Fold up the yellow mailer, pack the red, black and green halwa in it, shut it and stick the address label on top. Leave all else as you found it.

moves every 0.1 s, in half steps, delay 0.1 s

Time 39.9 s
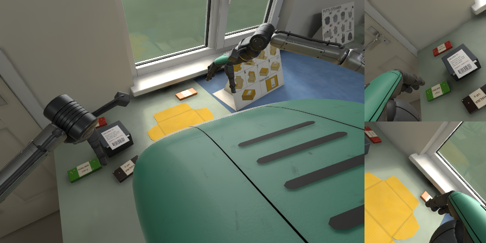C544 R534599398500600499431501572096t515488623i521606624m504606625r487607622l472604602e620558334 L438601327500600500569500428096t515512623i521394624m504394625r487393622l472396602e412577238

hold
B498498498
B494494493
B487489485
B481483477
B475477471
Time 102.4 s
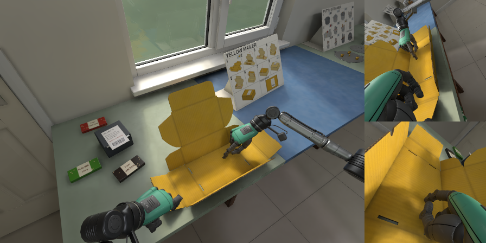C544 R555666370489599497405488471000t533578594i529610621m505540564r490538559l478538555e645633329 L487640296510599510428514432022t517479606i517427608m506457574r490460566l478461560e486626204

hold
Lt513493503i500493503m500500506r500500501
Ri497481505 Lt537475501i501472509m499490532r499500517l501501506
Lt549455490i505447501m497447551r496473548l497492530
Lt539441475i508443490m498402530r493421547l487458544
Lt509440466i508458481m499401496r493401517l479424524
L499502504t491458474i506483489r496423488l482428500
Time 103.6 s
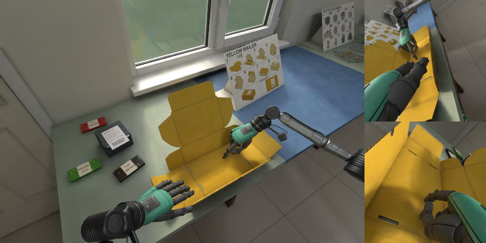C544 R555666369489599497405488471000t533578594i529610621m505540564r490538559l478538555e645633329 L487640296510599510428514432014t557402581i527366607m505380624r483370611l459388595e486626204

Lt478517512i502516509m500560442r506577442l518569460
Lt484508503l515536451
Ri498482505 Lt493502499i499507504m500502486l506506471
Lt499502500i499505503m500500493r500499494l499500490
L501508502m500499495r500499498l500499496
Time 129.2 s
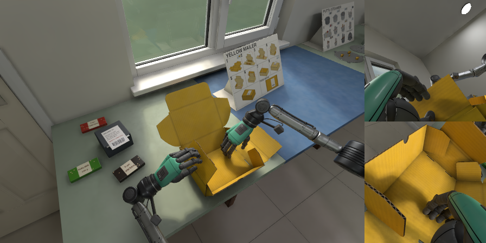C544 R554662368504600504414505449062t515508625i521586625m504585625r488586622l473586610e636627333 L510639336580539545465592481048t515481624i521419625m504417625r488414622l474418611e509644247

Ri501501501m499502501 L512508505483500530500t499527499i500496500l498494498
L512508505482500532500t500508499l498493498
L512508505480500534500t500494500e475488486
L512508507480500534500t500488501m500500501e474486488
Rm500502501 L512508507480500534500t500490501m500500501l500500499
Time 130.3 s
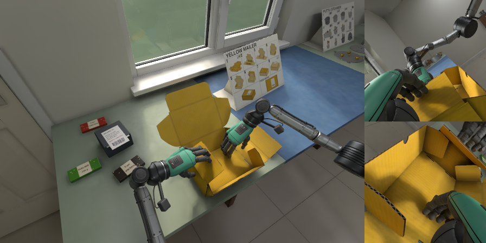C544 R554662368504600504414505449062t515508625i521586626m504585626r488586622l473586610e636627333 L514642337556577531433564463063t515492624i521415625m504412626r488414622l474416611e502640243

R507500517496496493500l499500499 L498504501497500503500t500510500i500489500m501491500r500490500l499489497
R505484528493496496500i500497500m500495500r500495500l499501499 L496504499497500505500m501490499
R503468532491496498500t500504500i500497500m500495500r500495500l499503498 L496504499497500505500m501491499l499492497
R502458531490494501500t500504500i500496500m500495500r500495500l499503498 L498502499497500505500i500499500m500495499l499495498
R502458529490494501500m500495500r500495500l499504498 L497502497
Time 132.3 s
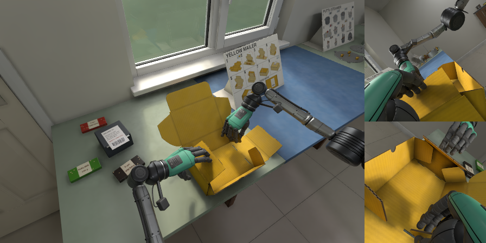C544 R555652376505600493417500444006t515533625i521554626m504554626r488556622l472590609e626615337 L512644337551581529429559461083t515502624i521404625m504405625r488404622l472403606e500639242

Rt500505500m500496500r500495500
Rt500502500 Lm500502501
Rt500505498i499497498m500500499r500494500
Rt501511495i499493497m500498498
Rt502516493i499491496m500497497l500499500
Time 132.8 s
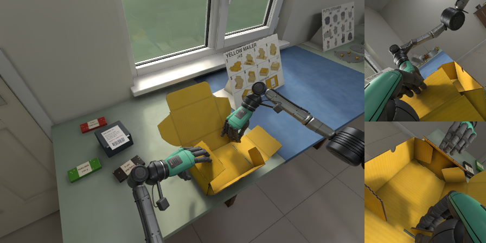C544 R555652376505600493417500444000t515536624i521550625m504551625r487550623l472590609e626615337 L512644336551581529430559461083t515502624i521404625m504405626r488404622l472403606e500639242

Ri499492497r500496498 Lm500502500
Rt501515495r501495498
Rt501514495l500498500
Ri499491496 Lm500501500
hold
R501498498m500498499l500499500 Lm500500499
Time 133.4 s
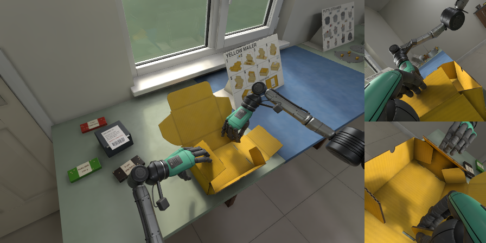C544 R555652376505600493417500444000t515537623i520551625m504551624r488548622l472587609e626615337 L512644336551581529429559461083t515502624i521404625m504405626r488404622l472403606e500639242

R503496495
hold
Rl500499500
hold
hold
R503502495503500503500t500514495m501498500l500499500 L506502486500486500500m500500501
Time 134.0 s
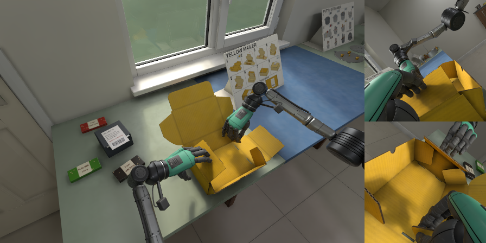C544 R555652376505600493417500444000t515537623i520551625m504550624r488548622l472586609e627616337 L512644337551581529429559461083t515502624i521404625m504404625r488404622l472403606e500639242

R506508490506500507500 L513504472501472498500
R508512485510500508500 L519504464501464498500m501500501
R510516483512500507500 L521502463501464498500
R510518483510500508500l500499500 L522502465501464498500
R508520485510500508500e539524491 L522504465504464499500
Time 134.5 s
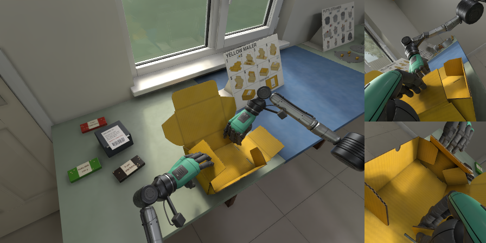C544 R556655373500600500417500444000t515537623i520551625m505550624r488547622l472585609e636623335 L515644330543580542443560444083t515502624i521404625m505404626r488404622l472403606e505648222

R509524487510500508500 L523502465504464499500
R509528487512500507500 L526502466502464499500m499500500
R508530490512500507500 L529502469502464499500i501501500
R506528492510500508500 L532502473502464499500
R503526497505500505500 L532500481504466499500i501502500
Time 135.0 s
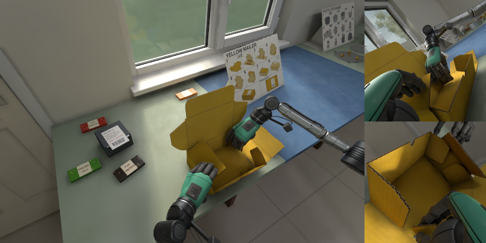C544 R558660370493599511417501444000t515538623i520551625m505550624r488547622l472584609e645629332 L521645321528578556465563430084t515502624i521403625m504404626r488404622l472403606e517653202

R502522501 L530498490508466498500
R501524502500500500500 L530498504512468497500
R501526502 L527500513512470497500
R501522502 L518500514508482498500i501501501
hold
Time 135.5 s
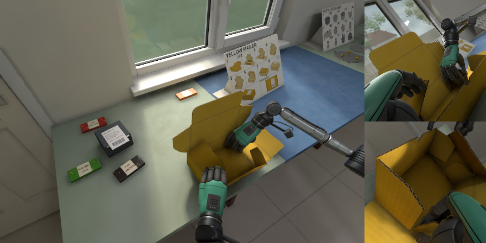C544 R558662370490599514417500444000t515537623i520551625m505550624r488546622l472584609e646630331 L528644321512572568488569429083t515502624i521405625m504404626r488404622l472403606e534657196

Li501500501
Rt502514495m500498499l500499500 L497502503500500500500
hold
hold
L508502508i499500499
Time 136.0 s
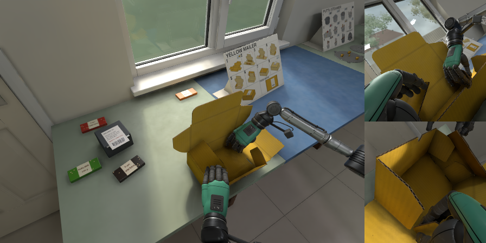C544 R558662370490599514417499444000t515537623i520551625m505549624r488546622l472583609e646630331 L528644321511572569489570429083t515502624i522404626m504404626r488404622l472403606e535657195

L518502514498502501500
L516500512
hold
hold
Li501500500
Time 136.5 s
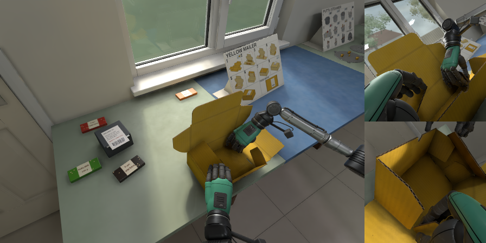C544 R558662370490599514417499444000t515537623i520551625m505549624r488546622l472583609e646630331 L530644323511572569488569429083t515502624i520404625m504404626r488404622l472403606e536657197

L497502505t500497500i501504500m500502500r500502500l500502501
L490500517496500501500t500492500i501510500m500508499r500508500l500507503
L482500532492500502500t500488500i500514501m500511500r500511500l500510503
L478502541486500502500t500489500i500508501m500512500r500511500l501511502
L481504543480500503500t500498500i500502500m500499500r500505500l500505501
L488506532474500505500t500495501i500502500m500497500
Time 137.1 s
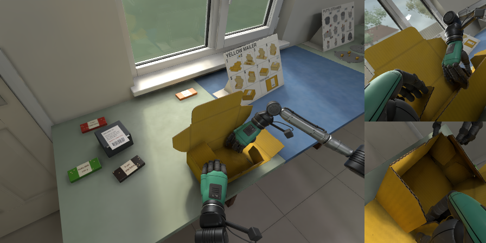C544 R558662370490599514417499444000t515537623i520551625m505549624r488546621l472583609e646630331 L527644329511578562487563423062t515492624i521415626m504416626r488416622l473415609e531659208

L495508520471500506500t500498501i500501500l500499500
L497510513471500506500t500493500i500505500m500502500r500501500l500501500
L497510511471500506500r500503500l500503500
L498510509472498505500
L498510507476498504500t499495500i499505500m500504500r500505500l500504500
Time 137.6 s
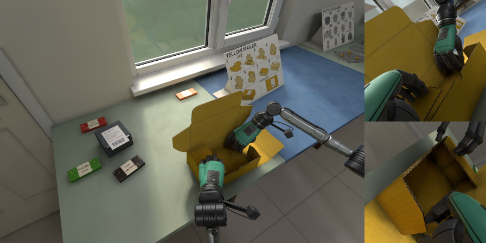C544 R558662370490599514417499444000t515537623i520551625m505549624r488546621l472583609e646630331 L526646331507591540485541410058t516488625i521417625m504414625r488418622l472417610e524658221

L500510506478500504500i500505500m500505500r500505500l500504500
L498512507476500503500t499495500i500504500l500504500e490492538
L500518506472500504500t499494499i500505500m500505500r500505500l500504500
L502524506468500505500t499492499i500505500m500504500r500506500l500504500
L507530509468498505500t499491498i500506499m500505499r500507500l500504500
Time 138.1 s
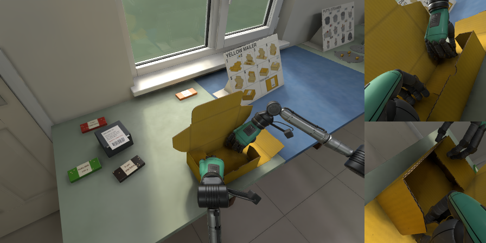C544 R558662370490599514417499444000t515537623i520551625m505549624r488546621l472583609e646630331 L526649331503598518484519403045t516483624i521425625m504420625r488422622l472423609e520655231

L507530511472496504500t499495499r500501500l500504500
L500530508478498502500i500503500m500504500r500501500l500504500
L488528503482500503500t499499500i500501500r500501500l500500499
L486520502t499500500i500499500m500501500r500501500l499500500
L490512501496498499500l499501500
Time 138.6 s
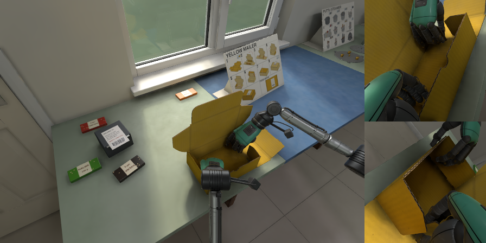C544 R558662370490599514417499444000t515537623i520551625m505549624r488546622l472583609e646630331 L526655332499600501484500401039t517481624i521429625m504425625r488425622l475424608e519653238

L494508502t498501500m500499500r500501500l497502501
Ll497501500
L494508502499502498500t498501500i500499500
L493508496499514498500t498502500i500497500m500498500r500499500l497499501
L491508488498526499500t498504500i500494500m500496500r499495500l497496501
